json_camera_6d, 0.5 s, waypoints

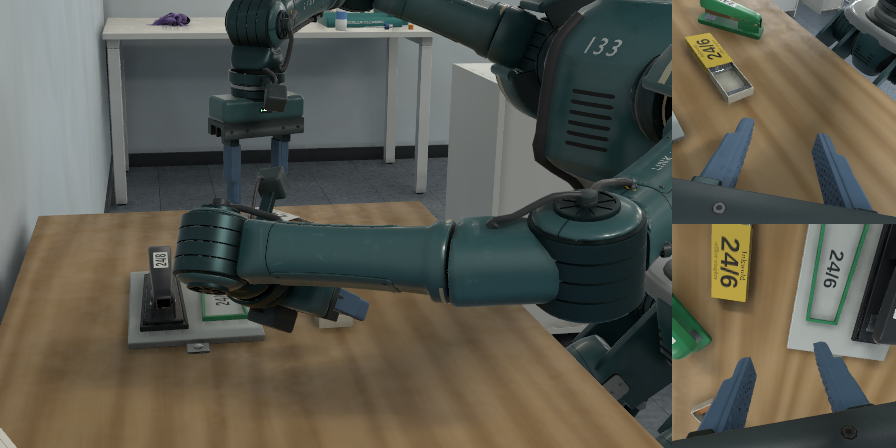R -101 -43 1231, -3 96 29, -84 13 -53, 52. L -4 79 986, 47 28 84, 83 17 -52, 52. Base. Camera 445, 1 -96 -29
{"right": {"position": [-0.101, -0.043, 1.231], "rotation": [0.541, 0.263, -0.799, -0.840, 0.134, -0.525], "gripper": 0.052}, "left": {"position": [-0.004, 0.079, 0.986], "rotation": [0.290, -0.946, 0.148, 0.835, 0.174, -0.523], "gripper": 0.052}, "base": [0.000, 0.000, 0.000]}

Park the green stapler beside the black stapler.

{"right": {"position": [0.012, -0.041, 1.279], "rotation": [0.787, 0.188, -0.587, -0.616, 0.221, -0.756], "gripper": 0.052}, "left": {"position": [-0.004, 0.079, 0.987], "rotation": [0.290, -0.945, 0.149, 0.834, 0.174, -0.523], "gripper": 0.052}, "base": [0.000, 0.000, 0.000]}
